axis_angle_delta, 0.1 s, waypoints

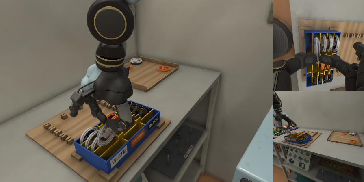R 489 241 1017, 22 3 -97, 97 11 23, 4, tips 0 -16 158, 30 95 176, 0 12 160, -30 103 173. Base. Camera 136 476 1339, 62 -62 -49, -73 -68 -5

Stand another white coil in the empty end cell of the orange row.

position: -0.1 -0.7 0.6; gripper: 0.0; thumb: 0.0 0.7 -0.4; index: 0.0 0.0 -0.1; middle: 0.0 -1.1 -0.6; ring: 0.0 0.1 -0.1
base: 0.0 0.0 0.0
